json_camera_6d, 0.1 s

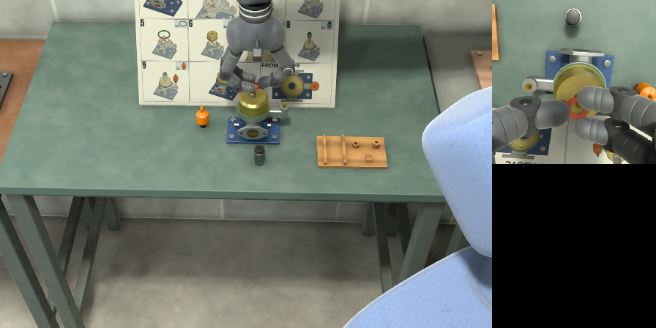R 21 -160 1387, 2 66 75, -100 0 3, 4, tips 0 -15 158, 15 12 160, -15 11 160. Base. Camera 1070, -1 -66 -75
{"arm": {"position": [0.021, -0.160, 1.387], "rotation": [-0.025, 0.747, -0.664, -0.999, -0.003, 0.034], "gripper": 0.004, "thumb": [0.000, -0.015, 0.158], "index": [0.015, 0.012, 0.160], "middle": [-0.015, 0.011, 0.160]}, "base": [0.000, 0.000, 0.000]}

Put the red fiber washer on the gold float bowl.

{"arm": {"position": [0.017, -0.157, 1.395], "rotation": [-0.025, 0.751, -0.660, -1.000, -0.006, 0.030], "gripper": 0.004, "thumb": [0.000, -0.015, 0.158], "index": [0.015, 0.012, 0.159], "middle": [-0.015, 0.012, 0.159]}, "base": [0.000, 0.000, 0.000]}
